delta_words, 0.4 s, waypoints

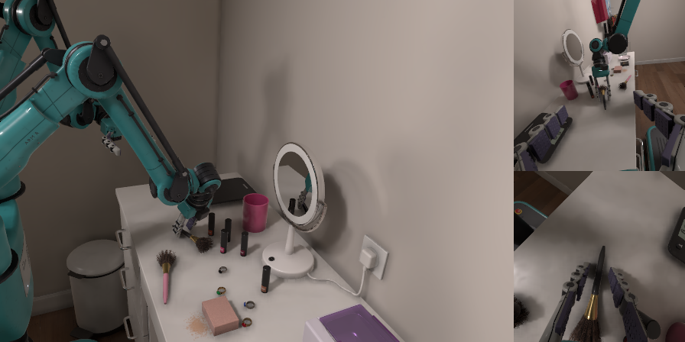R -177 668 1018, -30 87 39, 68 -9 73, 38. L -353 478 1173, 71 29 -64, -67 1 -74, 116. Camera 1457, 3 41 91, 100 -7 0

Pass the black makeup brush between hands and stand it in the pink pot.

R right 0 tipaway 0 close 38 L right 0 tipaway 0
